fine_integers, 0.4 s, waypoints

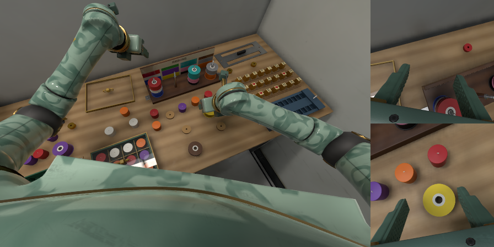R 457 -46 67, 46 18 -87, 35 -94 -1, 72. L 575 261 179, 58 -1 -81, 0 -100 1, 65. Base. Camera 121 9 568, 43 6 -90, 14 -99 0
45703,-4647,6656,-28996,-5204,-7683,7171,57508,26055,17902,29839,122,9539,6504,0,0,0

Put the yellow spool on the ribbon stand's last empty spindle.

45689,-4533,6558,-28973,-5183,-7673,7171,57169,27787,18122,29871,133,9400,6504,-3,-19,-1
